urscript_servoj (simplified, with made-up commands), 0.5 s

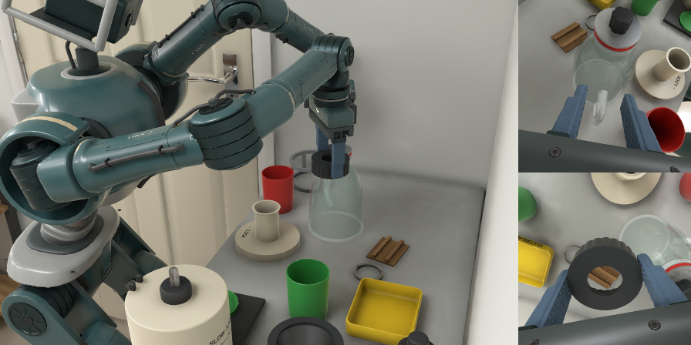R joints 107 7 -90 75 -74 96 -135, 471 24 208, 0 0 -100, -41 91 0, 70. L joints 132 -18 136 104 80 93 -143, 463 212 182, 13 -68 -72, -98 -20 1, 38. Torso joints 315. Base. Camera 535 -954 697, -18 87 -46, 98 18 -4
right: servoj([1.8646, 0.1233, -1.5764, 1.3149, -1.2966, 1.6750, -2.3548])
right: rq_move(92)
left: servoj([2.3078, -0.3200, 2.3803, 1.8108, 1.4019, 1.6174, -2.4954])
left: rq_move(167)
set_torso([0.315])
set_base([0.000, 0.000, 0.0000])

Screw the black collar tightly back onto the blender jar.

right: servoj([1.9355, -0.2766, -1.5250, 0.7256, -1.3011, 1.7916, -2.7547])
right: rq_move(115)
left: servoj([2.2294, -0.2865, 2.3671, 1.9045, 1.4630, 1.5223, -2.6060])
set_base([0.000, 0.000, -0.0001])
